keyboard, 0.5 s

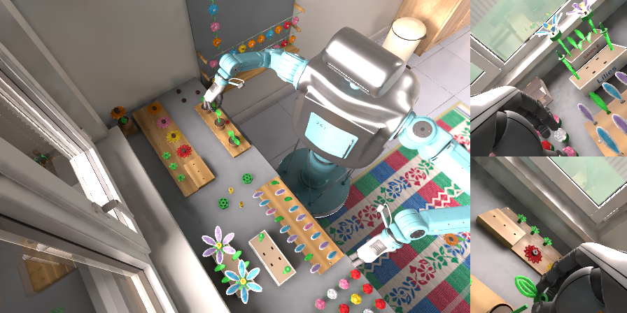R -129 1076 824, 1 100 -1, -84 0 -54, 10, tips 15 32 124, 24 57 126, 6 57 126. L 386 1045 168, 0 100 0, 79 0 61, 28, tips 15 -25 124, 24 -68 126, 6 -68 125. Base. Camera 1248, -3 88 47, 100 3 0

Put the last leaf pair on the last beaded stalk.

R> d9 f15 s2 e1 x10 L> x1
